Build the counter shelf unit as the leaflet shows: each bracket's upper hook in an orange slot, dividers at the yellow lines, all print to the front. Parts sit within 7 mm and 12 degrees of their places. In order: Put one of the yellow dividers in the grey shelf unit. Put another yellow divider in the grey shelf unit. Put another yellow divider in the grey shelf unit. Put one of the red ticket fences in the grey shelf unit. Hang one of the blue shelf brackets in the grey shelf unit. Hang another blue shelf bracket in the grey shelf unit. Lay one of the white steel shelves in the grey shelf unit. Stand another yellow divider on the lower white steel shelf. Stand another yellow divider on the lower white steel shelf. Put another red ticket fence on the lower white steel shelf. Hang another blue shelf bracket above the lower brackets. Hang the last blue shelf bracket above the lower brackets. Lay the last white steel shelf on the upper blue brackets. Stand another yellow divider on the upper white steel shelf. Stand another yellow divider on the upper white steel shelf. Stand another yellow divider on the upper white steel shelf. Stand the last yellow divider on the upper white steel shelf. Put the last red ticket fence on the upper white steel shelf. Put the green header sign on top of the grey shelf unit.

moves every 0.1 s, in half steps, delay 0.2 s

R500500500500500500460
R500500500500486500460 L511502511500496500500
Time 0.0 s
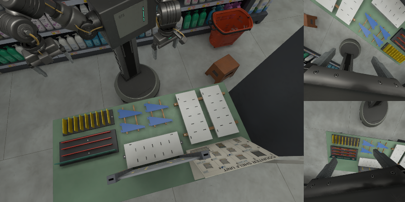C570 R399642339500600500582500557110e362579392 L515658373500600500418500443110e525577443

R500500500500466500460 L529508531500490500500
R501498502500440500460e500500500 L548512551500484500500
R503498503500416500460 L564516567500480500500e563488549
R503498503500402500462e498502499 L572518576500478500500e588498551
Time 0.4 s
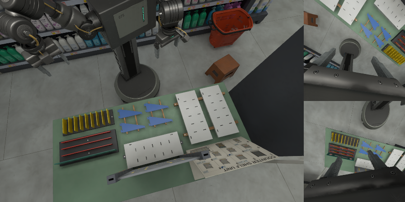C570 R398642339500600500566500575064e362579392 L520659378500600500422500437110e529575448

R501498502500398500500 L572518576500476500500e603510549
R500500500500396500500e498502499 L574520576500476500500e608520551
R501500498500398500500 L574520576502476501500e608528551
R500500500500396500500e499502498 L574520576502476501500e599532554
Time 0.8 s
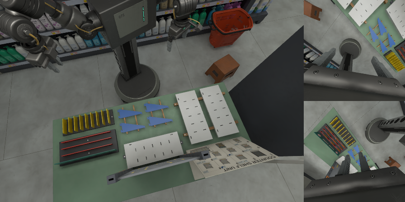C570 R399642339500600500500500600026e362579392 L535663394500600499434499425110e550577459

R500500500498396499500 L574518578501476498500e591536560
R500500500498396499500e496502499 L576518579501474498500e586542563
R499498502500396500500 L574518578502474501500e575540566
R499500502500398500500e501500498 L572520576502476501500e558534570
